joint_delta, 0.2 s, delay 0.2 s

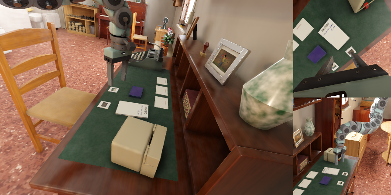R joints 64 6 -28 20 -54 -35 -117, 506 -281 133, 0 1 -100, -87 49 1, 68. Torso joints 462. Camera -47 -429 435, 84 0 -55, 11 -98 15

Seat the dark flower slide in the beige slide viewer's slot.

R523479521489532532266500
